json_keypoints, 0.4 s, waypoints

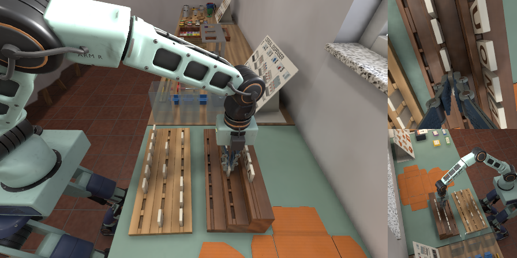R 608 50 102, 0 0 -100, 100 2 0, 7. Base. Camera 518 -292 580, -3 72 -69, 100 3 -2
{"arm": {"points": [607.6, 50.3, 222.2, 594.8, 50.1, 102.1, 621.4, 50.6, 102.2]}, "base": [0.0, 0.0, 0.000]}

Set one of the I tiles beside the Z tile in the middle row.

{"arm": {"points": [607.6, 50.3, 221.2, 587.2, 50.0, 101.1, 629.0, 50.8, 101.3]}, "base": [-0.2, 0.2, 0.000]}
